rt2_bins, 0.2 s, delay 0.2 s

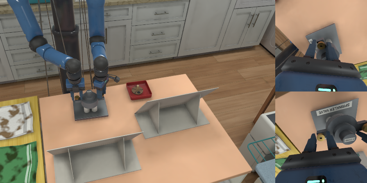R 436 106 976, 0 0 -100, -9 100 1, 35. L 416 242 976, 0 0 -100, 91 -42 0, 35. Base. Camera 1489 264 2040, -71 12 -69, 10 99 8

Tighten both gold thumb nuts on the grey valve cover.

0 128 128 128 128 127 212 160 128 128 128 128 128 213 159 128 128 128
